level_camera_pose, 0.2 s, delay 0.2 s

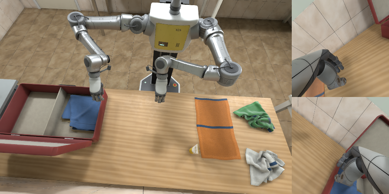R -277 846 440, 1 100 0, -3 0 -100, 25, tips 15 30 135, 25 72 136, 7 72 136, -11 72 132. L 84 844 431, 0 100 0, 2 0 100, 26, tips 15 -30 134, 25 -72 135, 6 -72 135, -11 -72 131. Base. Camera 1117, 1 89 45, 100 -1 0
R431711360501600500497500400025t500500500i500500500m500500500r500500500 L521711358500600500502500600026t500500500i500500500m500500500r500500500 B500500500

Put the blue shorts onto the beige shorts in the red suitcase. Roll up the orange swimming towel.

Li501501500 B494627509
